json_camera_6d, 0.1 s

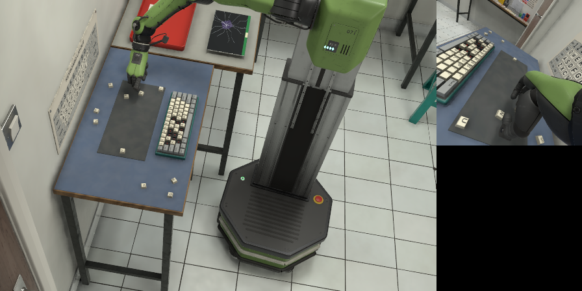R -290 -225 1999, -6 62 79, -25 75 -61, 21, tips 16 22 106, 17 72 108, 6 43 74, -10 40 66. Base. Camera 1517, 10 -61 -79
{"arm": {"position": [-0.290, -0.225, 1.999], "rotation": [0.966, 0.236, -0.109, -0.253, 0.752, -0.609], "gripper": 0.021, "thumb": [0.016, 0.022, 0.106], "index": [0.017, 0.072, 0.108], "middle": [0.006, 0.043, 0.074], "ring": [-0.010, 0.040, 0.066]}, "base": [0.000, 0.000, 0.000]}

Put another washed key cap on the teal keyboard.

{"arm": {"position": [-0.294, -0.209, 2.020], "rotation": [0.966, 0.232, -0.111, -0.250, 0.752, -0.609], "gripper": 0.021, "thumb": [0.016, 0.022, 0.106], "index": [0.017, 0.072, 0.108], "middle": [0.006, 0.043, 0.073], "ring": [-0.010, 0.040, 0.066]}, "base": [0.000, 0.000, 0.000]}
